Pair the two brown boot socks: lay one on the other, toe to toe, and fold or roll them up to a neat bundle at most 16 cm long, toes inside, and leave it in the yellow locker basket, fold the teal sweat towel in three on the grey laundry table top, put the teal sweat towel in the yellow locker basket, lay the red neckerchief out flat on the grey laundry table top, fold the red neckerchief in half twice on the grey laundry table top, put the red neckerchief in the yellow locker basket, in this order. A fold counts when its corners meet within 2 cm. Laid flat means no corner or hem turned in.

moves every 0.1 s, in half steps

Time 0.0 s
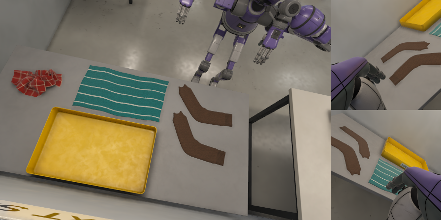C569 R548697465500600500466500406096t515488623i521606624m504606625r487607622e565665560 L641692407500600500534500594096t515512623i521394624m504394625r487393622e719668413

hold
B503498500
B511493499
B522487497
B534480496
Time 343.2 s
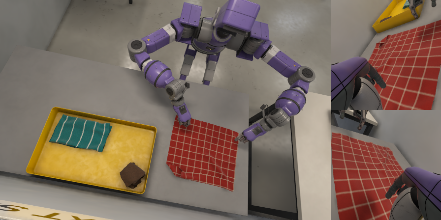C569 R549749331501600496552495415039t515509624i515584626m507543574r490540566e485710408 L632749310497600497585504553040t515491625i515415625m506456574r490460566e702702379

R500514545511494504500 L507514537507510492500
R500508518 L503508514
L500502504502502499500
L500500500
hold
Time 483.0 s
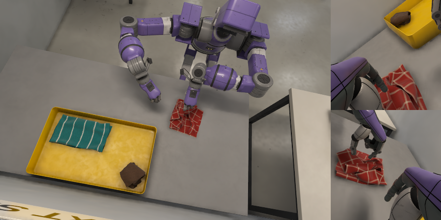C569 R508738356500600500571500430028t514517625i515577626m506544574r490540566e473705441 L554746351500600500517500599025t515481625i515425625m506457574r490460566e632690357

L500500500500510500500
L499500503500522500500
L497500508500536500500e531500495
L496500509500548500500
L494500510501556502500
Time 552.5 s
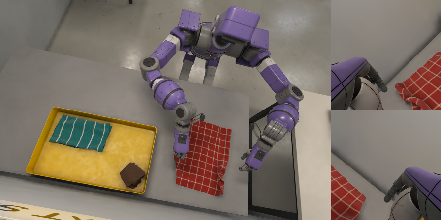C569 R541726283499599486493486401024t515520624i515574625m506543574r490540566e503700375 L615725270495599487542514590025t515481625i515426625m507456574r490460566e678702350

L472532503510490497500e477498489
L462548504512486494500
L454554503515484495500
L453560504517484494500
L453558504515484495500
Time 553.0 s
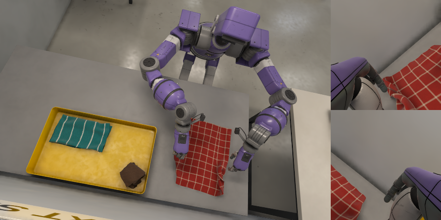C569 R541726283499599486493486401024t515520624i515574625m506543574r490540566e503700375 L606736271499600498532503595025t515481625i515426625m507456574r490460566e667704346

L452560507516484496500
L455560505516484496500
L459562503514486497500
L468564503512490496500e457518495
L486568503505494497500e479522497
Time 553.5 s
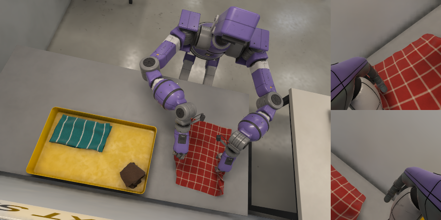C569 R541726283499599486493486401024t515520624i515574625m506543574r490540566e503700375 L594754273502599513518486597025t515481625i515426625m507456574r490460566e653709342

L503566501e498530501
L533548494e525522505
L560518490
L574504487
L576500486
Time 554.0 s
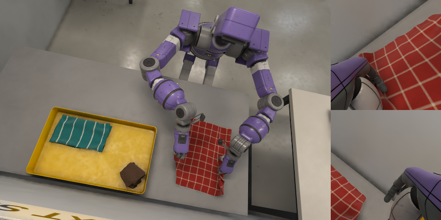C569 R541726283499599486493486401024t515520624i515574625m506543574r490540566e503700375 L604764271502599514517486598025t515481625i515426625m507456574r490460566e659713344

L574500487
L574500487
L577502488
L577500488
L574498487e533492512
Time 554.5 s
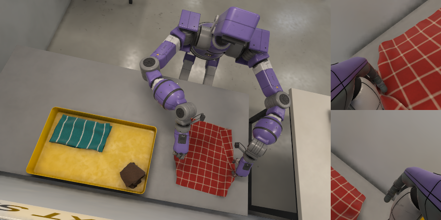C569 R541726283499599486493486401024t515520624i515574625m506543574r490540566e503700375 L624764268502599514517486598025t515481625i515426625m507456574r490460566e670714347

L568490488
L547466492
L520442499
L499430512498502501500
L489434526496506502500
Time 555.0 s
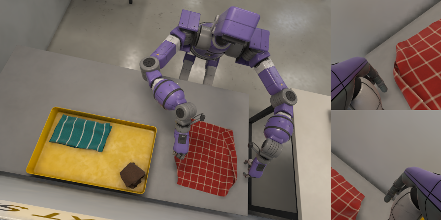C569 R541726283499599486493486401024t515520624i515574625m506543574r490540566e503700375 L634755267502599513517486598025t515481625i515426625m507456574r490460566e676709349

L483444542494508501500
L479452551494510501500
L477456556494512501500
L475454557493512504500e536482522
L475454557493510504500
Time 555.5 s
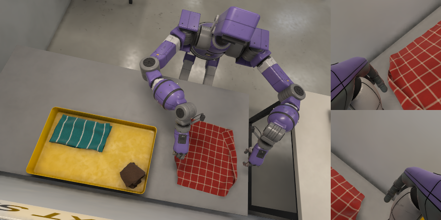C569 R541726283499599486493486401024t515520624i515574625m506543574r490540566e503700375 L629742279502600507526493596025t515481625i515426625m507456574r490460566e685705354

L474456556493510504500
L478462549495510503500
L484470539496508502500
L490482521
L496492506
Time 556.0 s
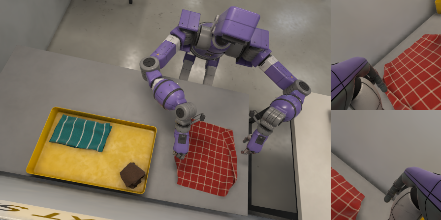C569 R541726283499599486493486401024t515520624i515574625m506543574r490540566e503700375 L624731291500600500533500594025t515481625i515426625m507456574r490460566e690703358

L498500501500502500500
hold
L500500500500500500500
L499502498
L492514488496500502500
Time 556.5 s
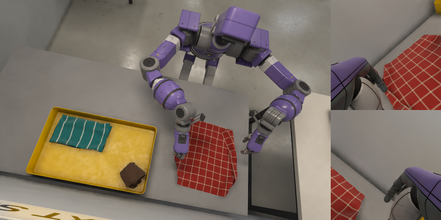C569 R541726283499599486493486401024t515520624i515574625m506543574r490540566e503700375 L623731291500600500534500594025t515481625i515426625m507456574r490460566e690703358

L482530478493500504500
L476542470490500503500
L474546466488500504500
L471548465487500505500
L471550465487500505500e484520490
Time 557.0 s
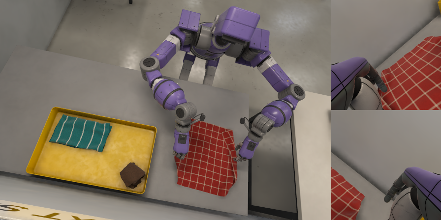C569 R541726283499599486493486401024t515520624i515574625m506543574r490540566e503700375 L616743282496599490534510594025t515481625i515426625m507456574r490460566e687708355

L471552465487500505500
L472548467487500505500
L476552470489500505500
L481556476491500505500
L495562487
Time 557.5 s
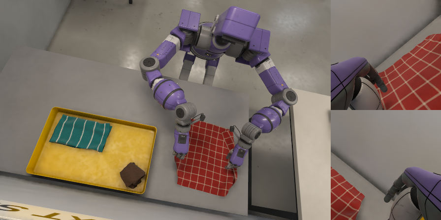C569 R541726283499599486493486401024t515520624i515574625m506543574r490540566e503700375 L610757274493598481533520592025t515481625i515426625m507456574r490460566e681716353

L512558496
L537540502
L558516504e539498525
L568504506e546488528
L567500509
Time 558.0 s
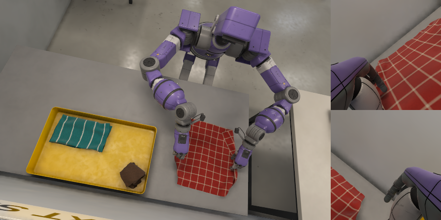C569 R541726283499599486493486401024t515520624i515574625m506543574r490540566e503700375 L623764275493598481533521592025t515481625i515426625m507456574r490460566e688718357

L561500518
L555500528
L539500545
L525500559
L519500564
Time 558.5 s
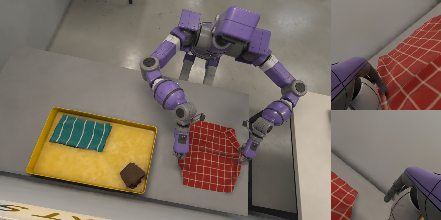C569 R541726283499599486493486401024t515520624i515574625m506543574r490540566e503700375 L634764286493598480533521592025t515481625i515426625m507456574r490460566e700717368

L517500565
L518500567500500500500
L518500567
L520500566
L519500564
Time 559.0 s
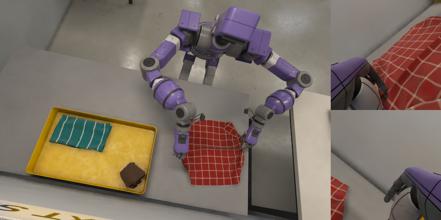C569 R541726283499599486493486401024t515520624i515574625m506543574r490540566e503700375 L639764303493598480533521592025t515481625i515426625m507456574r490460566e709714380

L519498564
L520490562
L517472547
L512452532502500499500
L500440518504500498500
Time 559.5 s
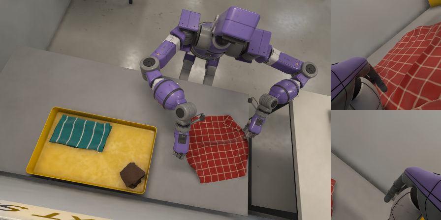C569 R541726283499599486493486401024t515520624i515574625m506543574r490540566e503700375 L643757316493598480533521592025t515481625i515426625m507456574r490460566e715709392

L490438507506500499500
L478440491510500497500
L468444480513500495500e474494439
L461446475513500495500e464494429
L461446477511500495500
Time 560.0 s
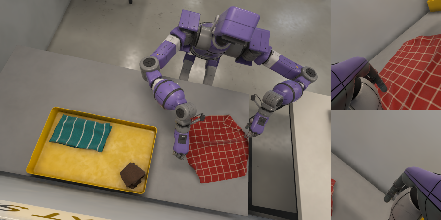C569 R541726283499599486493486401024t515520624i515574625m506543574r490540566e503700375 L636741313496599490533511594025t515481625i515426625m507456574r490460566e711707382

L461446477513500495500
L463446476513500495500
L464452478512500496500
L471460483509500495500
L484478490
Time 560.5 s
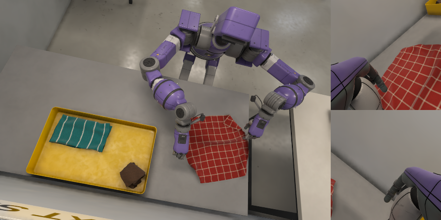C569 R541726283499599486493486401024t515520624i515574625m506543574r490540566e503700375 L627729309500600500534500594025t515481625i515426625m507456574r490460566e700704366

L495492498
hold
hold
B499500500
B491503501
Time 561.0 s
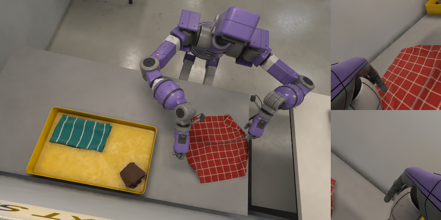C569 R541726283499599486493486401024t515520624i515574625m506543574r490540566e503700375 L627729309500600500533500594025t515481625i515426625m507456574r490460566e699704366

L500500500 B477507503
B462511506
B453514507
B452515507
B459512506
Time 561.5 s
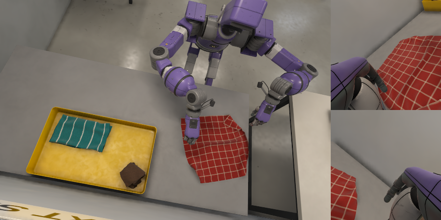C569 R555725302499599486496486401024t515520624i515574625m506543574r490540566e513700391 L641728329500600500531500595025t515481625i515426625m507456574r490460566e710704385

B473508504
B489503502
hold
hold
hold
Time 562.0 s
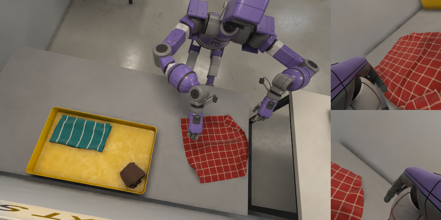C569 R558726305499599486496486401024t515520624i515574625m506543574r490540566e517700397 L643729333500600500531500595025t515481625i515426625m507456574r490460566e714704392

hold
hold
hold
R510516506 L487512491496506502500
R522534513 L473528482493516504500
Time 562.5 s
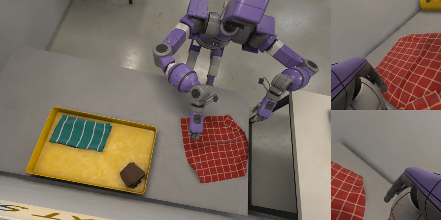C569 R559728306500599486496486401024t515520624i515574625m506543574r490540566e517701397 L641730332499600498534502594025t515481625i515426625m507456574r490460566e713704392

R538558521498498501500 L456548471488526504500
R548574527497496499500 L442560460484532508500
R555586533497496499500 L433568456483538511500
R555586533497496499500e501540502 L434570455481538512500
R556590530e508540498 L437576456483536511500
